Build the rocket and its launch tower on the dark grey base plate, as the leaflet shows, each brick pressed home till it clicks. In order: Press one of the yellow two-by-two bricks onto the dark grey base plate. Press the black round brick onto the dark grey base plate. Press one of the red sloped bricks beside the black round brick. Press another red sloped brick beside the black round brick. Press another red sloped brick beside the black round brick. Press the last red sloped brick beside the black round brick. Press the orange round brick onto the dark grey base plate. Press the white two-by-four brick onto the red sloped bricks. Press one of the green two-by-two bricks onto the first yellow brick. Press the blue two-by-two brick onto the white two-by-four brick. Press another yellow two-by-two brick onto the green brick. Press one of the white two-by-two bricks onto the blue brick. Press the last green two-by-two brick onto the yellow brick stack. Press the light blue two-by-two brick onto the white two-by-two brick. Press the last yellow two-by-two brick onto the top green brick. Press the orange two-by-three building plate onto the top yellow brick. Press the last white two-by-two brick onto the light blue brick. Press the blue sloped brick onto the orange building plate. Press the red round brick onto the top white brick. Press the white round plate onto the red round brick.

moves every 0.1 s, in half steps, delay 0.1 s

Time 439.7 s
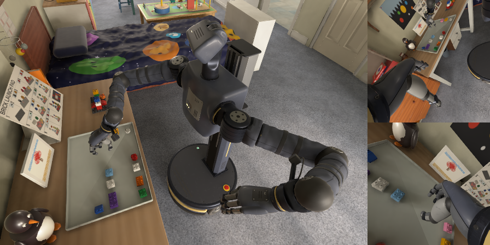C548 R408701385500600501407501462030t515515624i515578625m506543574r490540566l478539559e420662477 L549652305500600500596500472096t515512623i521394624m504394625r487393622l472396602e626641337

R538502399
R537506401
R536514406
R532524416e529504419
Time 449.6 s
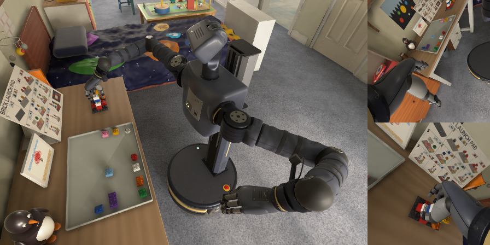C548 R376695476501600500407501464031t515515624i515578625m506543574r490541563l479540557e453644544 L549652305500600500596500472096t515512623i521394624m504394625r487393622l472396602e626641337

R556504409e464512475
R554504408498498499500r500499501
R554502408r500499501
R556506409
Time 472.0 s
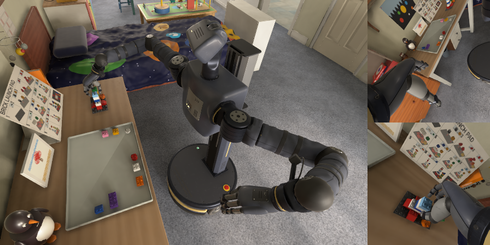C548 R368696490502600500407502463031t515515624i515577625m507544568r490540560l478540554e455643545 L549652305500600500596500472096t515512623i521394624m504394625r487393622l472396602e626641337

R535464451500502500500m500499505r500500502l500500503
R553476425r500500502l500500502
R560490410500502500500l500500502
R560500408500504500500t500501500r500500502
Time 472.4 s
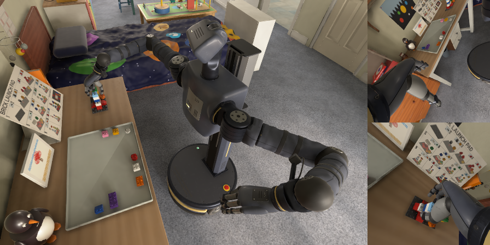C548 R376690478501600500407501464031t515515624i515578625m507543573r490540563l478539558e455642545 L549652305500600500596500472096t515512623i521394624m504394625r487393622l472396602e626641337

R561510411m499500501r500500502
R561518411498502499500
R561522411498502499500e458508469
R561528413500504500500e452508461
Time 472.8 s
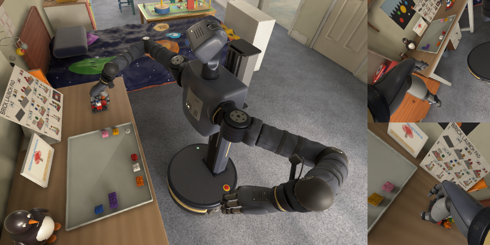C548 R390692459501600500406501466030t515515624i515578625m506543574r490540565l479539559e449644541 L549652305500600500596500472096t515512623i521394624m504394625r487393622l472396602e626641337

R558530414e447510451
R558536414500502500500
R554542421500502500500
R548550432500502500500
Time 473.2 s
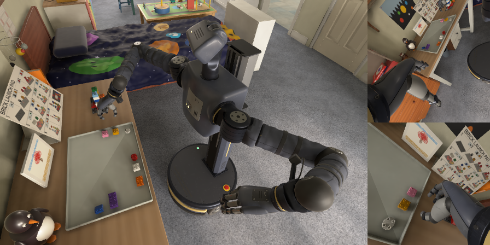C548 R403699440500600500405500468030t515515624i515578625m506543574r490540565l479539559e438647531 L549652305500600500596500472096t515512623i521394624m504394625r487393622l472396602e626641337

R532548456
R515540480
R503524497
R500508500
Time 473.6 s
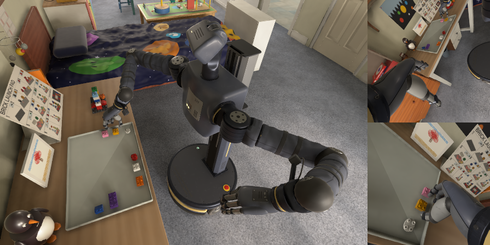C548 R408709432500600500405500469030t515515624i515578625m506543574r490540565l479539559e431653521 L549652305500600500596500472096t515512623i521394624m504394625r487393622l472396602e626641337

hold
hold
R500514500t500505500i499496500
R499528502
R499530502i500496500
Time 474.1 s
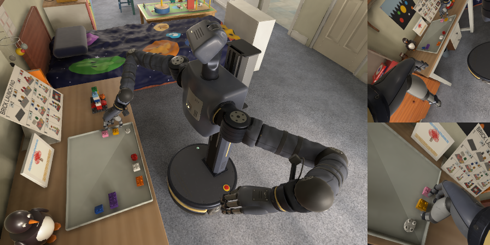C548 R408710432500600500405500469029t515516624i515577625m506543574r490540565l479539559e432653521 L549652305500600500596500472096t515512623i521394624m504394625r487393622l472396602e626641337

R497524501t500504500i500496500
R500516500i500496500
R500510500t500504500i500496500
Rt500504500i500496500
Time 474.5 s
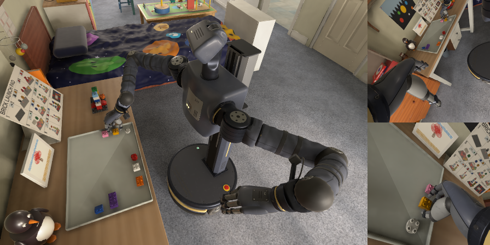C548 R408716432500600500405500469021t515522624i515573625m506543574r490540565l479539559e432656521 L549652305500600500596500472096t515512623i521394624m504394625r487393622l472396602e626641337

R500502500t500504500i500496500
Rt500504500i500496500
Rt500499500i500499500
Rt501512497i501488497m500501499r500500499l500500499
Rt503525492i504475492m501500497r500500497l500500497
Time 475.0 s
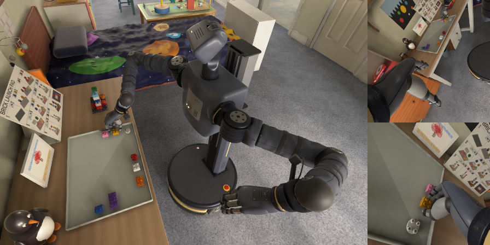C548 R408716432500600500405500469016t515525624i515570625m506543574r490540565l479539559e432656521 L549652305500600500596500472096t515512623i521394624m504394625r487393622l472396602e626641337

Rt504535486i506466486l501500497
Ri505467486m500500497r500500497
Rt503535486i505467486m500500497r500500497l501501498
R501500503m500500497l500500498
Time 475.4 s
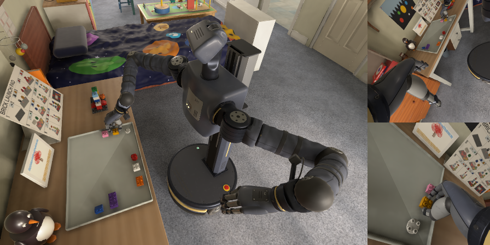C548 R408716432500600500405500469013t515527624i515567625m507543571r491540562l479539556e432656521 L549652305500600500596500472096t515512623i521394624m504394625r487393622l472396602e626641337

Rt504534486m500500497r500500497l500500498
Rm500500497l500500498
Rm500500497r499501497l500501498
hold
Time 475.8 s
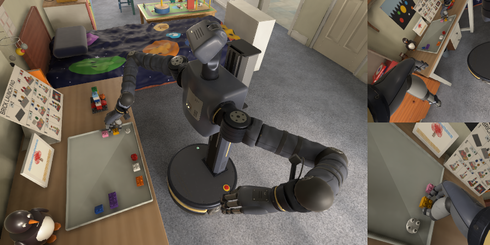C548 R408716433500600500405500469013t514528624i516567625m506543567r491540559l479540554e432656521 L549652305500600500596500472096t515512623i521394624m504394625r487393622l472396602e626641337

R500486500m500501497l500501498
R497462501
R491440514r500501499l500501499
R477428537
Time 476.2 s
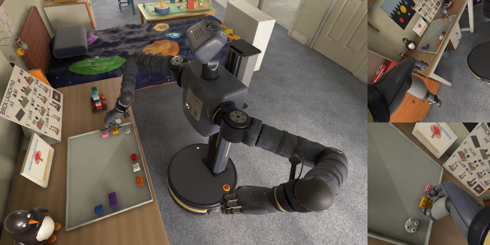C548 R408713433500600500405500469013t514528624i516567625m507544564r490541557l478541552e432655522 L549652305500600500596500472096t515512623i521394624m504394625r487393622l472396602e626641337

R463434561500498500500
R453448577t506534485m500501499r500502499
R448462586500498500500
R447470590500496500500
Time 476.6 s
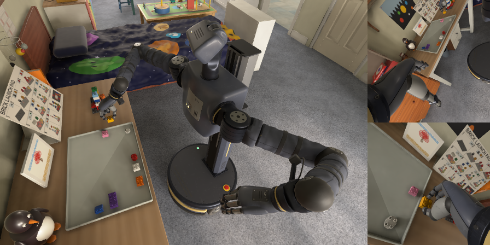C548 R401699444500600500405500468013t515528624i516568625m507544563r490542556l478542551e440648532 L549652305500600500596500472096t515512623i521394624m504394625r487393622l472396602e626641337

R447474590
R445474589500498500500
R445476589500498500500
R444476591500498500500
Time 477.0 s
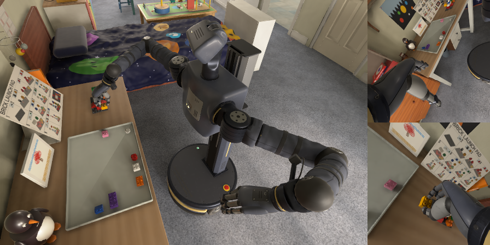C548 R389693464501600500406500466013t516528624i516568625m507545562r490543556l478542551e451644543 L549652305500600500596500472096t515512623i521394624m504394625r487393622l472396602e626641337

R446480592500498500500
R446484592500496500500
R444490591
R444494593501498503500
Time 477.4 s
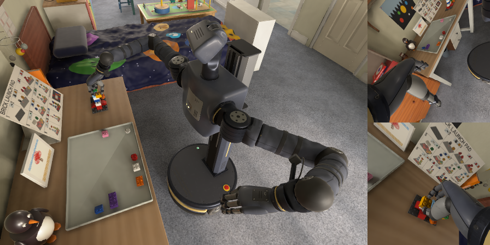C548 R377689483501600500407501464013t516528624i516568625m507545562r490543556l478542551e458642547 L549652305500600500596500472096t515512623i521394624m504394625r487393622l472396602e626641337

R446496592501498503500
R447500588500498500500
R458508570500498500500
R471516547
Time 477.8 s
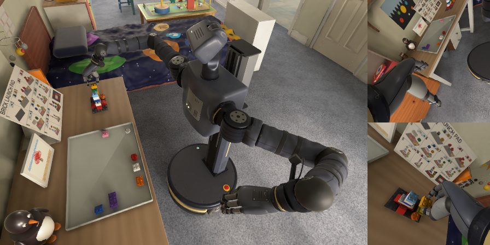C548 R365688503501600499407500462013t516528624i516568625m507545562r490543556l478542551e458642547 L549652305500600500596500472096t515512623i521394624m504394625r487393622l472396602e626641337

R485514525
R495506509
R499502502
hold
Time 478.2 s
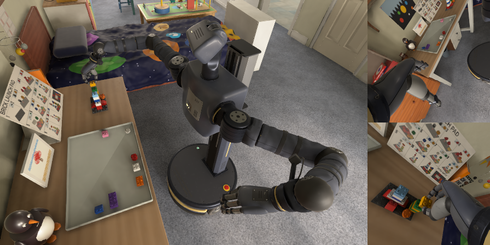C548 R361690510500600499408500462013t516528624i516568625m507545562r490543556l478542551e457642547 L549652305500600500596500472096t515512623i521394624m504394625r487393622l472396602e626641337

hold
R498510499501500503500
R499520497501502503500
R499522497t504533487i505466485
